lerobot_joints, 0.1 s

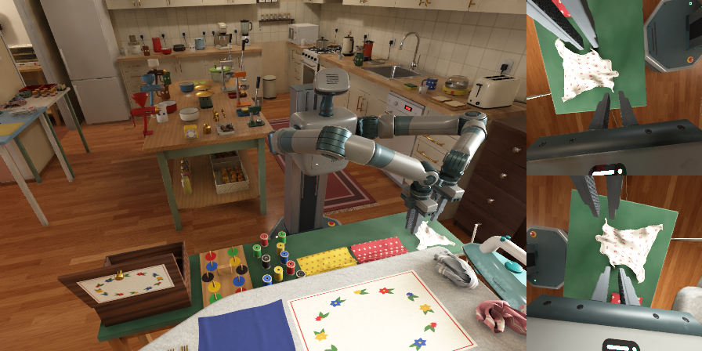R joints 115 -3 -118 83 -58 62 -16, 587 130 834, 0 9 -100, 100 -2 0, 19. L joints 108 51 -105 113 102 -80 -31, 551 256 834, 0 -9 -100, -100 1 0, 21. Torso joints 524. Base. Camera 1226 -654 1633, -81 23 -54, 29 96 -3
{"right_j1.pos": 115.4, "right_j2.pos": -2.7, "right_j3.pos": -117.9, "right_j4.pos": 83.2, "right_j5.pos": -57.6, "right_j6.pos": 62.1, "right_j7.pos": -16.5, "right_grip.pos": 15, "left_j1.pos": 107.8, "left_j2.pos": 51.3, "left_j3.pos": -105.3, "left_j4.pos": 113.4, "left_j5.pos": 102.1, "left_j6.pos": -79.9, "left_j7.pos": -30.7, "left_grip.pos": 16, "t1.pos": 524.4, "forward.pos": 0.0, "left.pos": 0.0, "turn_left.pos": 0.0}

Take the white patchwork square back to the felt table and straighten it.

{"right_j1.pos": 115.3, "right_j2.pos": -2.8, "right_j3.pos": -118.0, "right_j4.pos": 83.2, "right_j5.pos": -57.6, "right_j6.pos": 62.0, "right_j7.pos": -16.5, "right_grip.pos": 15, "left_j1.pos": 107.8, "left_j2.pos": 51.2, "left_j3.pos": -105.2, "left_j4.pos": 113.6, "left_j5.pos": 102.0, "left_j6.pos": -79.8, "left_j7.pos": -30.5, "left_grip.pos": 16, "t1.pos": 524.3, "forward.pos": -0.2, "left.pos": 0.0, "turn_left.pos": 0.0}
